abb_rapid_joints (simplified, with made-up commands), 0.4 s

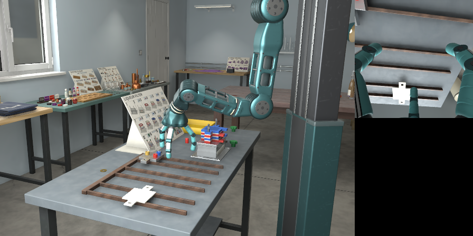R joints -2 -3 113 -32 -85 -130, 397 -48 917, 0 -1 -100, -61 80 0, 127, tips 0 -72 152, 62 36 152, -62 36 152. Torso joints 799. Base. Camera 523 1178 1316, -11 -97 -22, -99 11 1
MoveAbsJ [-2.2,-3.0,113.0,-32.3,-85.2,-129.7], v10, fine, tool0;
g_MoveTo 127.1;
Set_thumb [0.0,-72.0,152.3];
Set_index [62.2,35.9,152.4];
Set_middle [-62.2,35.9,152.3];
Set_torso [799.2];
Set_base [0.0,0.0,0.0];

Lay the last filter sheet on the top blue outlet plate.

MoveAbsJ [-15.3,8.8,93.1,-32.4,-78.6,-124.9], v400, fine, tool0;
g_MoveTo 127.7;
Set_thumb [0.0,-72.1,152.3];
Set_index [62.3,36.4,152.3];
Set_middle [-62.5,36.0,152.2];
